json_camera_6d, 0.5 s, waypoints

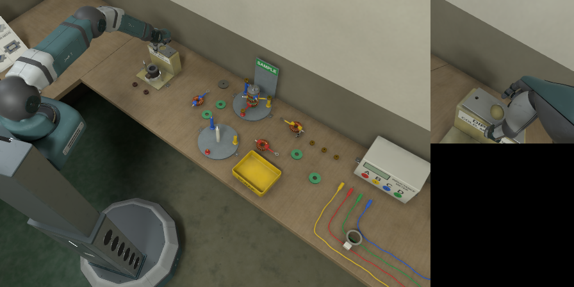R -255 -472 1635, -15 36 92, 66 -66 36, 46, tips 15 5 124, 15 89 125, 6 43 74. Base. Camera 1279, -5 -52 -85
{"arm": {"position": [-0.255, -0.472, 1.635], "rotation": [-0.737, -0.662, 0.139, 0.660, -0.657, 0.364], "gripper": 0.046, "thumb": [0.015, 0.005, 0.124], "index": [0.015, 0.089, 0.125], "middle": [0.006, 0.043, 0.074]}, "base": [0.000, 0.000, 0.000]}

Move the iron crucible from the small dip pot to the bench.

{"arm": {"position": [-0.271, -0.465, 1.616], "rotation": [-0.880, -0.434, 0.194, 0.475, -0.788, 0.391], "gripper": 0.043, "thumb": [0.015, 0.007, 0.124], "index": [0.016, 0.087, 0.125], "middle": [0.006, 0.043, 0.075]}, "base": [0.000, 0.000, 0.000]}
